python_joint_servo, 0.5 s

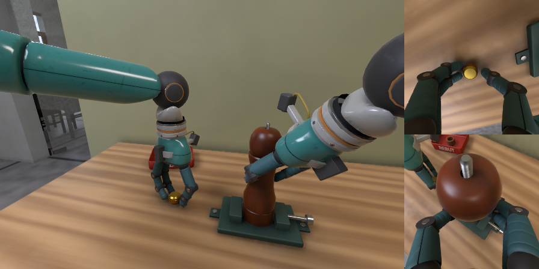R joints 59 34 -50 106 42 -67 118, 515 25 113, 47 46 -75, 70 -72 0, 38, tips 0 -28 146, 12 27 146, -12 27 146. L joints 71 49 -69 83 78 -79 118, 512 210 20, -1 0 -100, -34 -94 0, 34, tips 0 26 145, 12 -25 147, -12 -25 147. Torso joints 477. Base. Head 20 19. Camera 196 31 292, 89 32 -33, 34 -94 0
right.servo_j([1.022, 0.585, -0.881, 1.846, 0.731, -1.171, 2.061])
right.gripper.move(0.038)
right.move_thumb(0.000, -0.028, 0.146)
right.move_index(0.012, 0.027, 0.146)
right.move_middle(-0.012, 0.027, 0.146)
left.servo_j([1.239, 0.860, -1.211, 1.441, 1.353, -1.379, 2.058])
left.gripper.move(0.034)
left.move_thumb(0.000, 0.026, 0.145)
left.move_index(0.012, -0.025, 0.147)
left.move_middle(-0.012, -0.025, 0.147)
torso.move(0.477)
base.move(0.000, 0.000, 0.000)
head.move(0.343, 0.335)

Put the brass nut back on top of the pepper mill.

right.gripper.move(0.059)
right.move_thumb(0.000, -0.040, 0.146)
right.move_index(0.012, 0.039, 0.146)
right.move_middle(-0.012, 0.039, 0.146)
left.servo_j([1.239, 0.861, -1.211, 1.442, 1.353, -1.380, 2.059])
left.gripper.move(0.018)
left.move_thumb(0.000, 0.019, 0.145)
left.move_index(0.012, -0.015, 0.147)
left.move_middle(-0.012, -0.016, 0.147)
